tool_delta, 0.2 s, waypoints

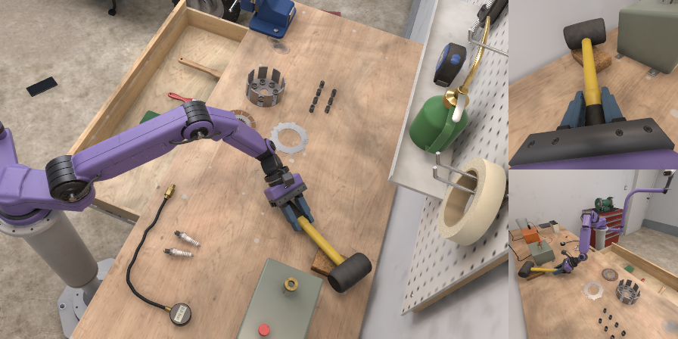R 222 1076 479, 52 48 -71, -81 0 -59, 32. Camera 1260, 8 86 51, 100 -9 0

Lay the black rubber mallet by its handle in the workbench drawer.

R522500488500500500490
